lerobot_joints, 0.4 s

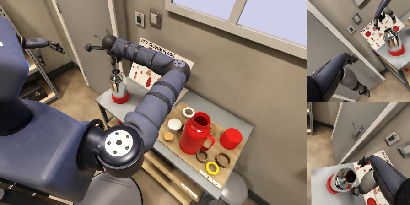R joints 92 20 -89 95 60 -72 61, 582 24 264, 0 0 -100, 95 32 0, 81, tips 15 -2 125, 24 94 126, 6 93 126, -10 41 61, -21 40 55. L joints 22 59 3 106 83 -73 -18, 530 362 290, 21 -15 -97, -79 55 -26, 96, tips 15 12 123, 21 -106 124, 4 -106 125, -13 -107 122, -28 -104 102. Torso joints 789. Camera -62 -322 817, 62 12 -78, 23 -97 3
{"right_j1.pos": 91.6, "right_j2.pos": 19.8, "right_j3.pos": -88.6, "right_j4.pos": 94.9, "right_j5.pos": 59.5, "right_j6.pos": -72.1, "right_j7.pos": 61.4, "right_grip.pos": 84, "right_thumb_x.pos": 14.6, "right_thumb_y.pos": -2.3, "right_thumb_z.pos": 124.6, "right_index_x.pos": 23.7, "right_index_y.pos": 93.5, "right_index_z.pos": 125.6, "right_middle_x.pos": 6.1, "right_middle_y.pos": 93.5, "right_middle_z.pos": 125.8, "right_ring_x.pos": -9.9, "right_ring_y.pos": 41.2, "right_ring_z.pos": 60.6, "right_little_x.pos": -21.4, "right_little_y.pos": 40.0, "right_little_z.pos": 55.1, "left_j1.pos": 22.4, "left_j2.pos": 59.1, "left_j3.pos": 3.4, "left_j4.pos": 106.3, "left_j5.pos": 82.9, "left_j6.pos": -73.4, "left_j7.pos": -17.7, "left_grip.pos": 100, "left_thumb_x.pos": 15.1, "left_thumb_y.pos": 12.0, "left_thumb_z.pos": 123.1, "left_index_x.pos": 21.1, "left_index_y.pos": -105.7, "left_index_z.pos": 124.2, "left_middle_x.pos": 4.0, "left_middle_y.pos": -106.2, "left_middle_z.pos": 125.3, "left_ring_x.pos": -12.5, "left_ring_y.pos": -106.9, "left_ring_z.pos": 121.5, "left_little_x.pos": -28.1, "left_little_y.pos": -104.4, "left_little_z.pos": 102.2, "t1.pos": 788.5}

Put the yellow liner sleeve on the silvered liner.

{"right_j1.pos": 94.7, "right_j2.pos": 34.9, "right_j3.pos": -86.4, "right_j4.pos": 109.5, "right_j5.pos": 65.7, "right_j6.pos": -70.4, "right_j7.pos": 51.6, "right_grip.pos": 86, "right_thumb_x.pos": 14.6, "right_thumb_y.pos": -2.0, "right_thumb_z.pos": 124.5, "right_index_x.pos": 23.6, "right_index_y.pos": 95.6, "right_index_z.pos": 125.3, "right_middle_x.pos": 6.0, "right_middle_y.pos": 95.8, "right_middle_z.pos": 125.6, "right_ring_x.pos": -9.9, "right_ring_y.pos": 39.4, "right_ring_z.pos": 64.7, "right_little_x.pos": -21.3, "right_little_y.pos": 39.3, "right_little_z.pos": 58.8, "left_j1.pos": 22.7, "left_j2.pos": 59.2, "left_j3.pos": 3.3, "left_j4.pos": 106.3, "left_j5.pos": 83.0, "left_j6.pos": -73.6, "left_j7.pos": -17.5, "left_grip.pos": 100, "left_thumb_x.pos": 15.1, "left_thumb_y.pos": 12.0, "left_thumb_z.pos": 123.1, "left_index_x.pos": 21.1, "left_index_y.pos": -105.7, "left_index_z.pos": 124.2, "left_middle_x.pos": 4.0, "left_middle_y.pos": -106.2, "left_middle_z.pos": 125.3, "left_ring_x.pos": -12.5, "left_ring_y.pos": -106.9, "left_ring_z.pos": 121.5, "left_little_x.pos": -28.1, "left_little_y.pos": -104.4, "left_little_z.pos": 102.2, "t1.pos": 786.7}
